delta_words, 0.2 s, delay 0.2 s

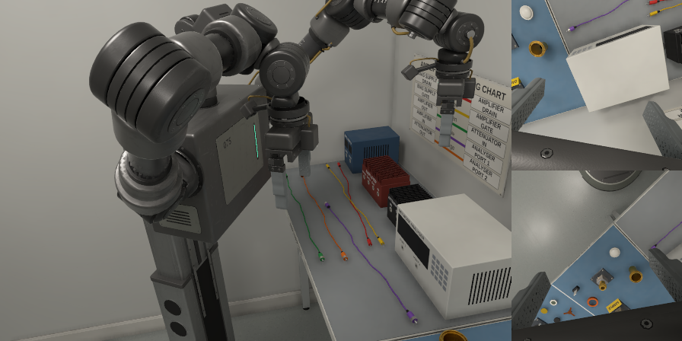R 31 354 635, 0 100 0, 42 0 91, 110. L 381 362 829, 0 100 0, 42 0 91, 110. Base. Camera 836, -5 45 89, 99 11 0

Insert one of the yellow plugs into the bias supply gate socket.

R left 1 away 2 tipaway 0 L left 2 up 1 away 2 tipaway 0 B500500620
